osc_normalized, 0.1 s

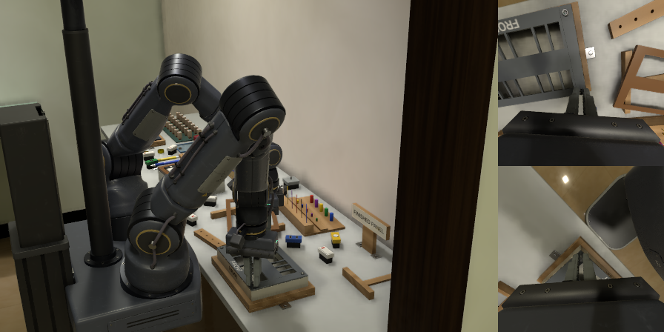R 275 -184 831, 0 0 -100, -77 64 0, 7. L 405 19 831, 0 0 -100, 26 96 0, 7. Base. Camera -200 -1285 1576, 37 86 -36, 92 -40 -2

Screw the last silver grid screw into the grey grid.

[0.000, 0.000, 0.000, 0.000, 0.000, 0.000, 1.00, 0.001, 0.000, -0.003, 0.000, 0.000, 0.000, 1.00, 0.000, 0.000, 0.000]
